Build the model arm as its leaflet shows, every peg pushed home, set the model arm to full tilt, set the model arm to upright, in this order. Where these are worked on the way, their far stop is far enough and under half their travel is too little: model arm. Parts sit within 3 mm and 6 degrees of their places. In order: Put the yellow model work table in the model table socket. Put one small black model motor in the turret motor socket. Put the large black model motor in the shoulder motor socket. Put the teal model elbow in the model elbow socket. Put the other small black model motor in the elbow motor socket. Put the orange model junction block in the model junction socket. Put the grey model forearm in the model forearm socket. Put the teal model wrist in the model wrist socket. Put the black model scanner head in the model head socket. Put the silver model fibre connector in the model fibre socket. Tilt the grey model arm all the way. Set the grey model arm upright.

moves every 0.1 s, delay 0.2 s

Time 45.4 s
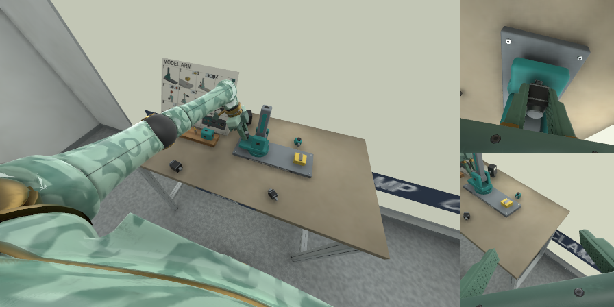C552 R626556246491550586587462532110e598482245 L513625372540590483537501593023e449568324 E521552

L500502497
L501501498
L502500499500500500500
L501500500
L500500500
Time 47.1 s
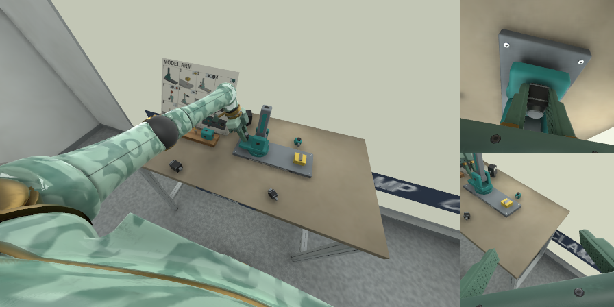C552 R626556246491550586587462532110e598482245 L513628372541590483537501593023e449569324 E521552

hold
hold
hold
L500507500
L500502500
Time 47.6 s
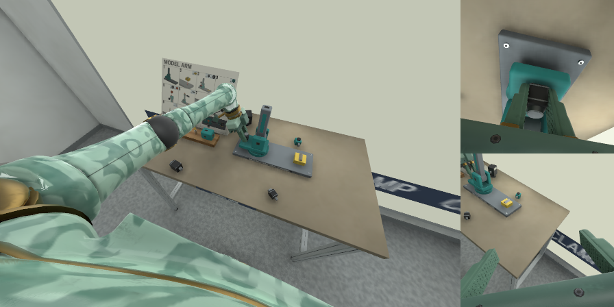C552 R626556246491550586587462532110e599482246 L513628373541590483537500593023e450569324 E521552

L500500500
L500498500
L500497500
L500496500
hold
hold
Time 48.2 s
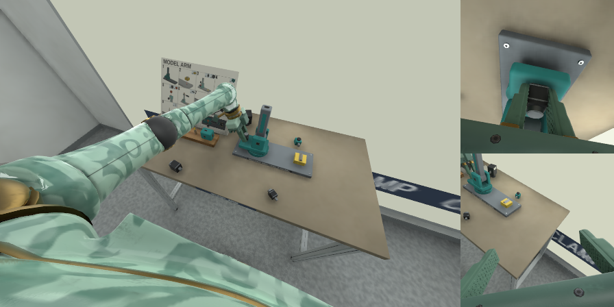C552 R626555246491550586587462532110e598482245 L513628371540590483537501593023e448569323 E521552

L500496500500499500525
hold
hold
hold
hold
hold
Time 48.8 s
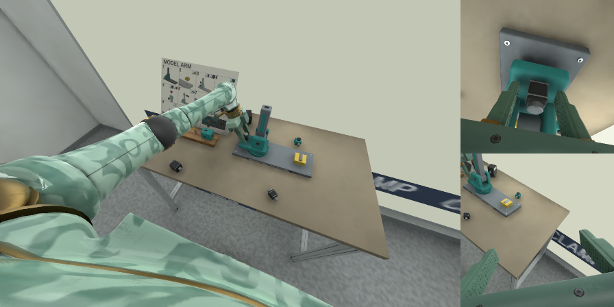C552 R626556246491550586587462532110e598482245 L513627372541590484536500593048e448569323 E521552

hold
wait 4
L498496500
L495491501
L491484503
L488478503
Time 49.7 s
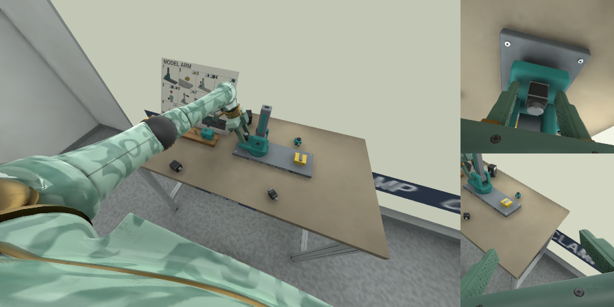C552 R626556246491550586587462532110e598482245 L513626372541590484536501593048e447569323 E521552

L481474501500501500500
L472475498502501501500
L462482494507500502500
L454490489511499504503
L454496488514498506500
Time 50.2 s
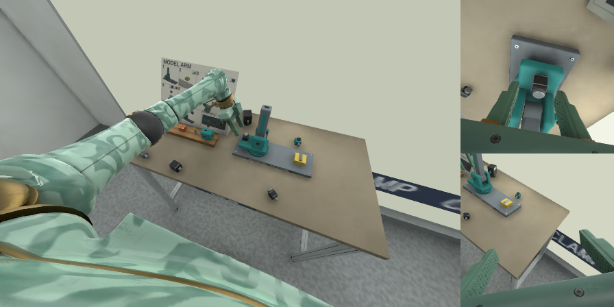C552 R626556246491550586587462532110e598482245 L504615373540590485537499593048e436566325 E521552

L459499488515497508504
L459502487515497508500
L456503486514498508503
L452503483508500507500
L450504480501503505500
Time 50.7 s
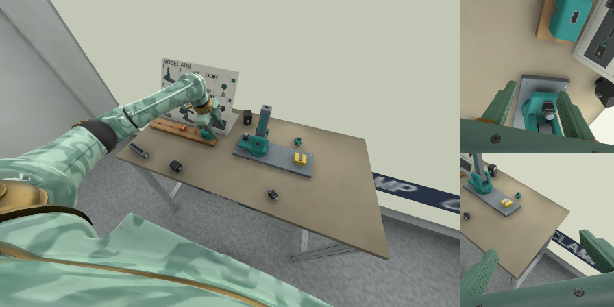C552 R626556246490550586587462532110e598482245 L480612367529595512534478592055e407567317 E521552

L454506479493506501500
L459506478487507497500
L463505480484508495500
L467505481483508494500
L467506481484508493500
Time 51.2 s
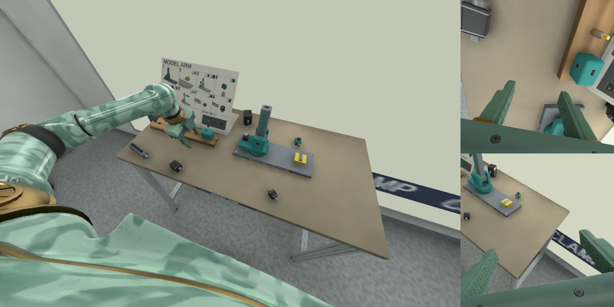C552 R626556246491550586587462532110e598482245 L458614358524596512540479589058e386560305 E521552

L465508480485508492500
L467512481489506494500
L471515484493504496500
L482514490
L493510495
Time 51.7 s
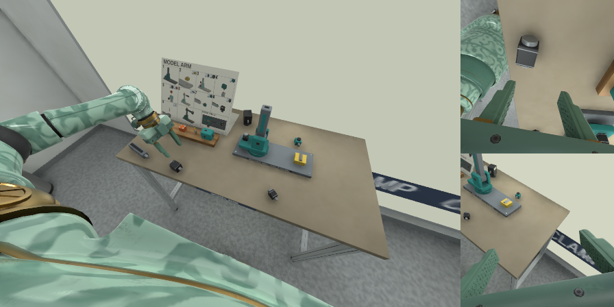C552 R626556246491550586587462532110e598482245 L437619346536591480552498586058e378554298 E521552

L498505498
hold
L500500500
hold
hold
hold
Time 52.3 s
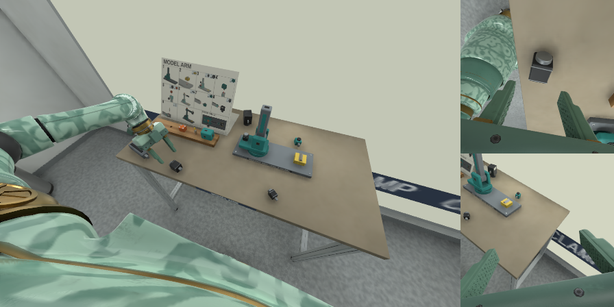C552 R626556246491550586587462532110e598482245 L432623344537590477553500585058e376554296 E521552

hold
hold
L501499500
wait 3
L500505499
L501511499
L502520498499500500500e505514500
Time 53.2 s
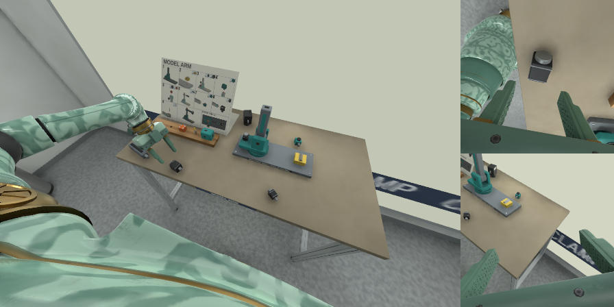C552 R626556246491550586587462532110e598482245 L433623344537590477553500585058e376554296 E521552

L503528498e508520501
L504528498
L504523497
L504517497
L503513498
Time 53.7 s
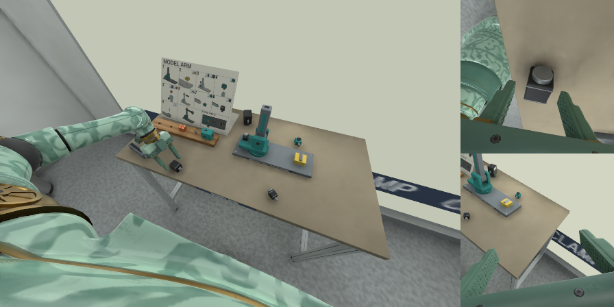C552 R626555246491550586587462532110e598482245 L434636343538589476553501585058e379561297 E521552

L502509499
L501505499
L500502499
L500500500
hold
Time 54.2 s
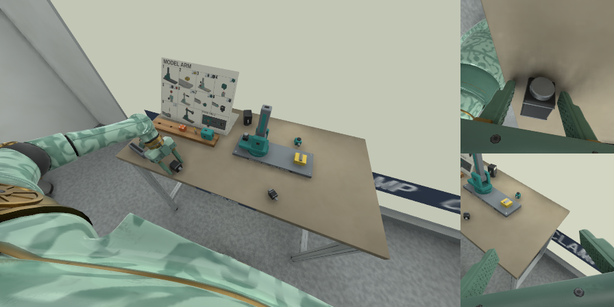C552 R626555246491550586587462532110e598482245 L435642342537590476553501585058e381565297 E521552

hold
L500500500500500500496
hold
L500499499500500500496
hold
L500500500500500500496
